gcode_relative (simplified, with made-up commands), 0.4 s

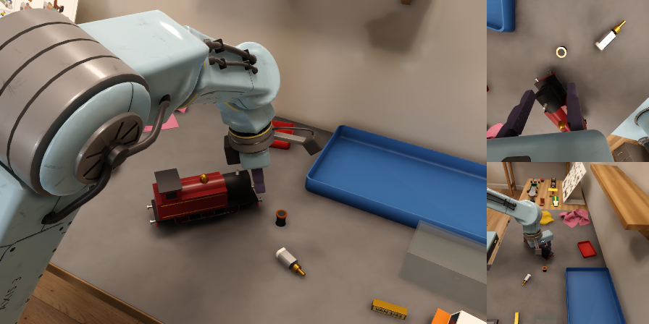R 542 -151 101, 10 -13 -99, -87 -50 -3, 52. Base. Camera 56 -373 563, 70 36 -62, 47 -88 2

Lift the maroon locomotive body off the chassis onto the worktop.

G91 G1 X-22.0 Y50.9 Z13.6 A-11.9 B-6.0 C10.2 S70.5
